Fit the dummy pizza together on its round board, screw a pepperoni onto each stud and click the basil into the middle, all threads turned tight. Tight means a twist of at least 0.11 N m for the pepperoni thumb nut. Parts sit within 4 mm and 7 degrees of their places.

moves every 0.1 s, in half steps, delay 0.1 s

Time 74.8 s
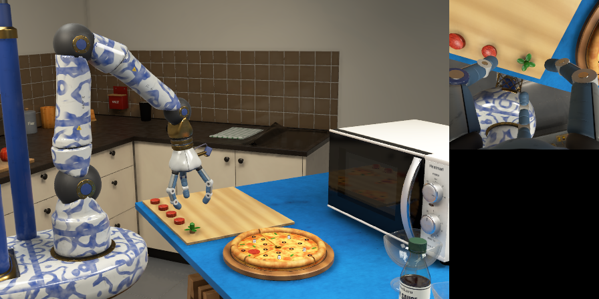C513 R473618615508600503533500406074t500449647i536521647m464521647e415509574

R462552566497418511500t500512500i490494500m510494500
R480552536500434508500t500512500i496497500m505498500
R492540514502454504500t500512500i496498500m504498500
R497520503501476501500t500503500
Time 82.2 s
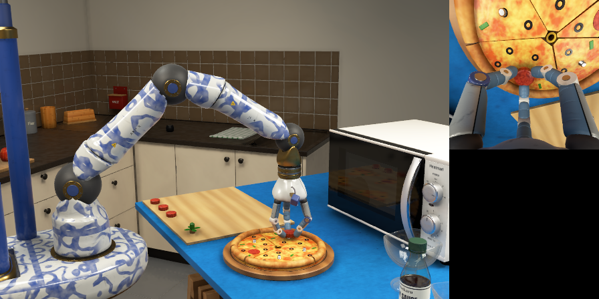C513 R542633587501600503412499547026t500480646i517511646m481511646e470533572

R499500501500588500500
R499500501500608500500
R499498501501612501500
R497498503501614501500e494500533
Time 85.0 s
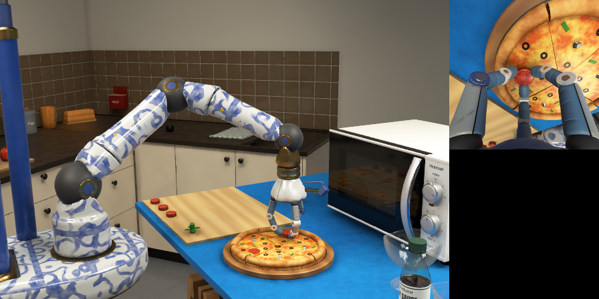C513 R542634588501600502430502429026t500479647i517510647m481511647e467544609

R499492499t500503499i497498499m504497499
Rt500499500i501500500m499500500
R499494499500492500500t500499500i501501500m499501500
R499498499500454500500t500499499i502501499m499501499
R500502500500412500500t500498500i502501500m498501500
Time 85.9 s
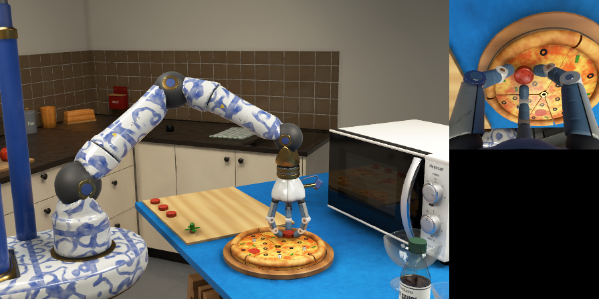C513 R541634588501600502496503400037t500473647i522513647m477513647e467540603

R501500499499388499500
R501498499500388500500t500501500
R500500497500388500500
R501500499499386499500
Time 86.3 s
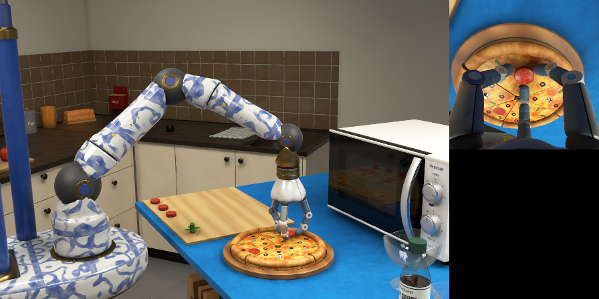C513 R541634588501600503571501430038t500473647i523514646m477514647e467537597

R499500499499386499500
R499498499499388499500
R501498499500388500500
R501500499499388501500
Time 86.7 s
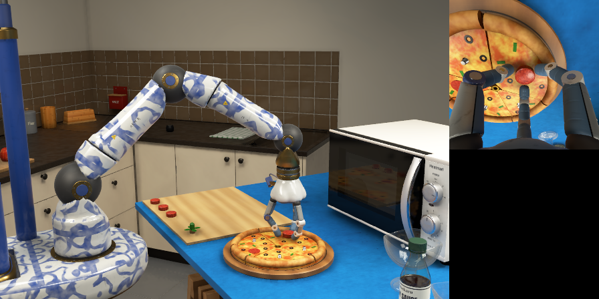C513 R541634588501600503600499506038t500473647i524514647m477514647e468535591

R501500499499386499500e504496479
R499500499499386499500
R499500499499388499500
R500500500500388500500
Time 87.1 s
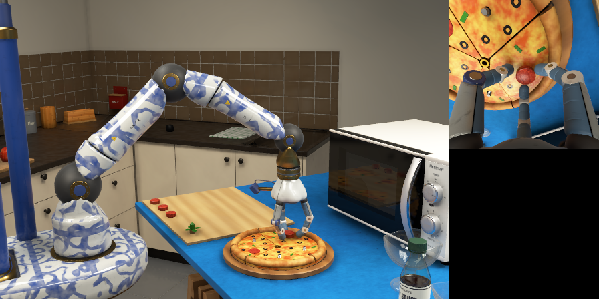C513 R541634588501600502554498584038t500473647i524514647m477514647e468533584

R500500500500386500500
R500500500499386499500
R500500500499388499500
R499500499500388500500
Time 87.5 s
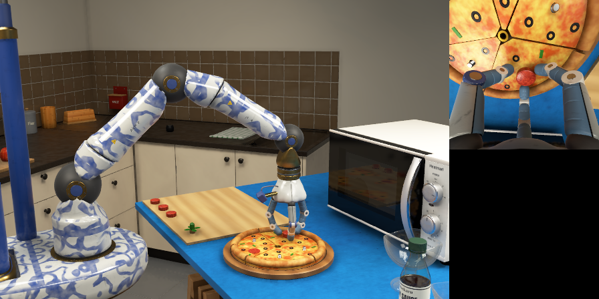C513 R541633588501600502474498597038t500473647i524514647m477514647e469533577

R500500497500388500500
R501500499499394499500
R500500500499434499500
R500500500500476500500
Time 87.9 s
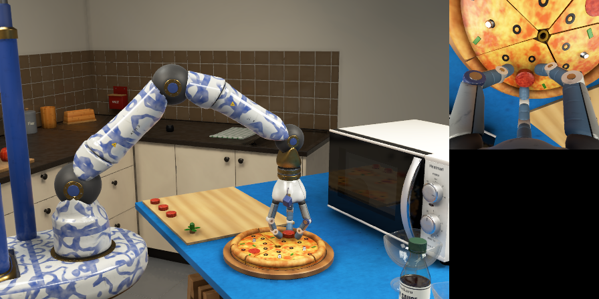C513 R542633588501600502414500551038t500473647i524514647m476514647e470533572

hold
hold
R499498504t500504500i498499500m503498500
R497498509500500500500t500506500i496498500m500499500
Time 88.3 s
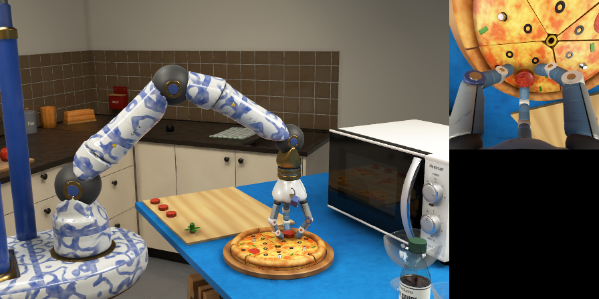C513 R542633588501600503412499547038t500473647i524514647m477514647e470533572

R497500509t500506500i496498500
Rt500506500i496498500
Rt500501499i496497500
R499500501500508500500i496497500
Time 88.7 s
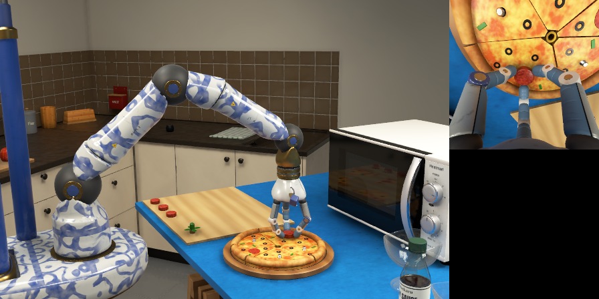C513 R541633589501600502412500547031t500478648i519512647m477513647e470533573

R499500501500546500500t500507497i496497498m506497498
R500500500500588500500t500512496i491496495m511494496
R499500501501608501500t500512496i490495495m511494496e497498533
R499500501501614501500t500511496i489494494m509495496
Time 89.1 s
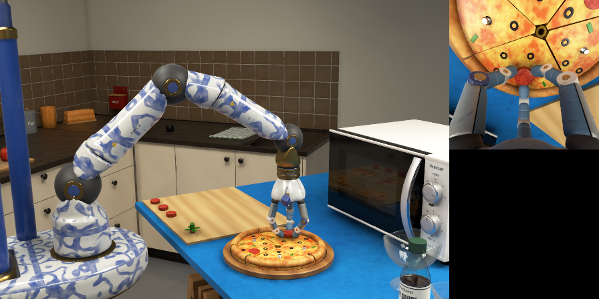C513 R541633589501600502439499580027t500480647i518510646m481511646e469533577

R499498501501614501500t500512495i488493494m510494495
R499498501501614501500t500513495i487493494m510493495
R499498501500614500500
R499498501500614500500t500512495
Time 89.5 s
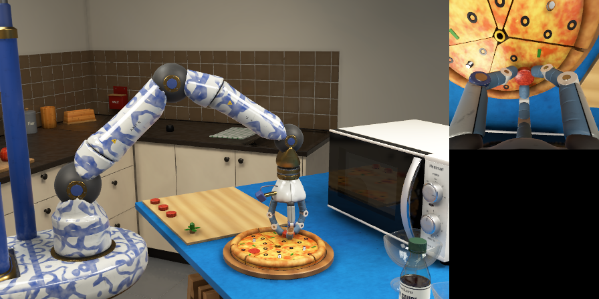C513 R541634589501600503518497598026t500480647i518510646m481511646e469533583

R500498503501614501500i487492493
R501498501501614501500
R501498501500612500500
R500498500501612499500e494506533
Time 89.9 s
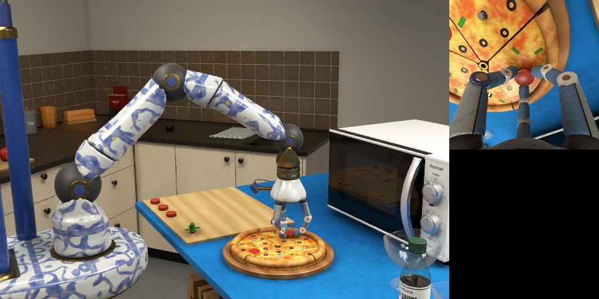C513 R541634589500600502585499552026t500480647i518510646m481511646e468534588

R500498500503614500500
R500498500501614501500
R500498500501612501500
R500498500500612500500
